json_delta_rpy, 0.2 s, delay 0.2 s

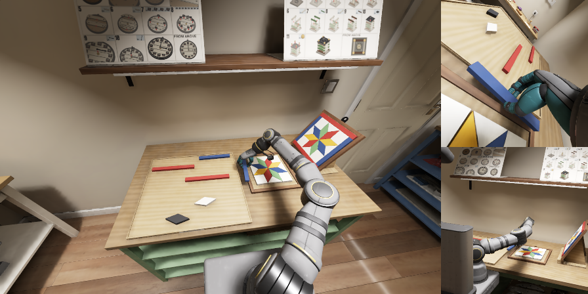R 553 -52 55, 1 0 -100, 14 99 0, 18, tips 12 24 104, 20 54 105, 6 54 105. Base. Camera 25 147 645, 76 -10 -64, -12 -99 0

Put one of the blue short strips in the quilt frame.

{"arm": {"position": {"x": -0.2, "y": -0.8, "z": -0.1}, "grip": 0.03}}
